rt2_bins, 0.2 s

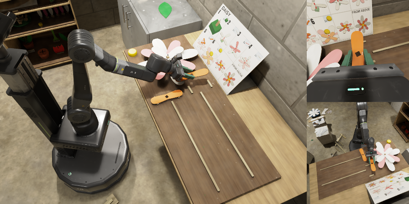R 629 227 919, 82 25 -52, 29 -96 1, 34. Base. Camera 541 -619 1873, -7 56 -83, 99 14 1

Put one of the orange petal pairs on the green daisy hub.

0 100 151 134 125 122 109 254 128 128 128
